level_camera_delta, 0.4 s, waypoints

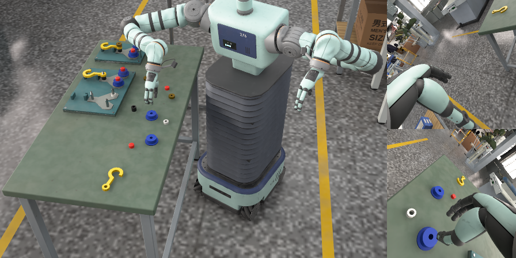R -194 1119 1460, 0 100 0, -35 0 -94, 34, tips 13 16 105, 18 62 105, 3 63 105. L 357 934 1196, 0 100 0, 58 0 82, 81, tips 13 10 103, 18 -89 104, 3 -89 105. Base. Camera 2022, -1 66 75, 100 2 0

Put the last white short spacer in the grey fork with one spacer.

R550536465500491499499t500499500i500501500m500500500 L500500499500500500500 B500500500
